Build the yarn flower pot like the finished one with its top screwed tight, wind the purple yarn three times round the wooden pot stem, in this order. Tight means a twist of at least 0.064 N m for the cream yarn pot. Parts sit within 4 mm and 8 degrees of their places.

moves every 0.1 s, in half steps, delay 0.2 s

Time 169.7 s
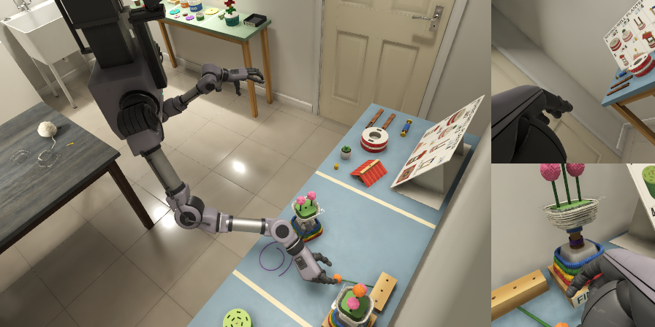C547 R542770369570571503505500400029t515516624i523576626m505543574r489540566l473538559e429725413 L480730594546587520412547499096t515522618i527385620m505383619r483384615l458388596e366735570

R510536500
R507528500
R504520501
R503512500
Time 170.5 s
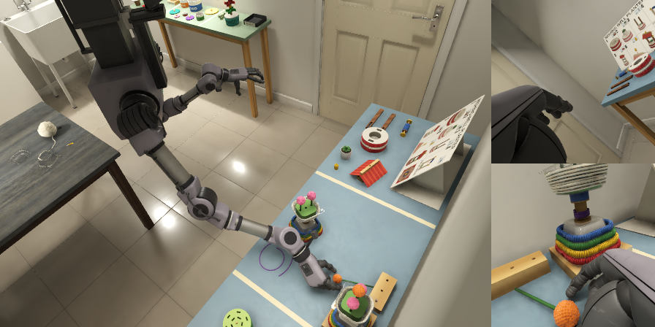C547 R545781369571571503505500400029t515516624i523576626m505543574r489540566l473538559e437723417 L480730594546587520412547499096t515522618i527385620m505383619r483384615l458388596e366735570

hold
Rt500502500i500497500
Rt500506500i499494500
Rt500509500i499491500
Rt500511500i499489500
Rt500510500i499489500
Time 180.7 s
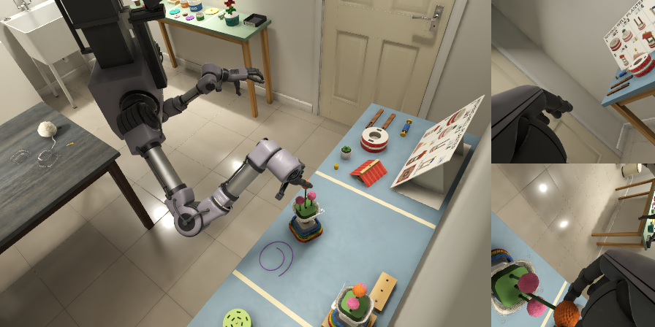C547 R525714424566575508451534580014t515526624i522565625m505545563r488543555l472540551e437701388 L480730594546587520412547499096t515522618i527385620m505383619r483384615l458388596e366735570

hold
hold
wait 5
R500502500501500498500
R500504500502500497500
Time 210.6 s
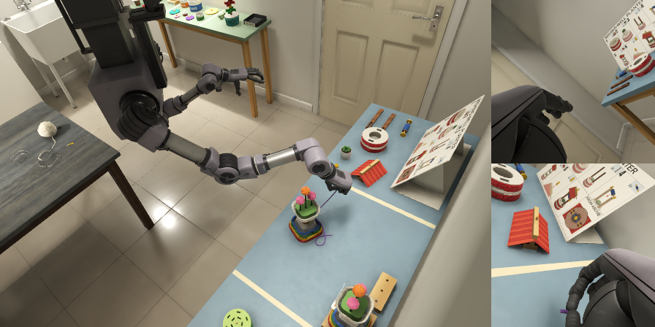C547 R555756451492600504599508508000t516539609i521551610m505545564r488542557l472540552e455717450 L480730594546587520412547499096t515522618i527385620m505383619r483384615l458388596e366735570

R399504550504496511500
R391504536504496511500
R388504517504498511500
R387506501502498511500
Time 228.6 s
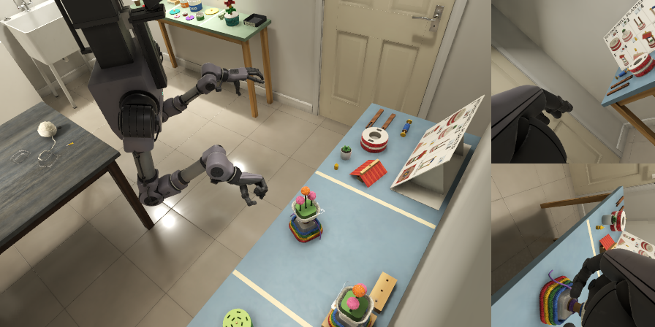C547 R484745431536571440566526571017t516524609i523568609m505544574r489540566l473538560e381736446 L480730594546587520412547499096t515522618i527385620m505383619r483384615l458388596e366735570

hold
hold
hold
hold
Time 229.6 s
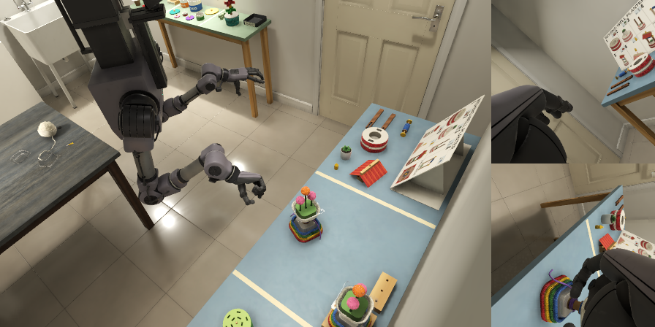C547 R483744431536571440566526570017t516524609i523568609m505544574r489540566l473538560e381736447 L480730594546587520412547499096t515522618i527385620m505383619r483384615l458388596e366735570

hold
hold
hold
hold
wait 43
done
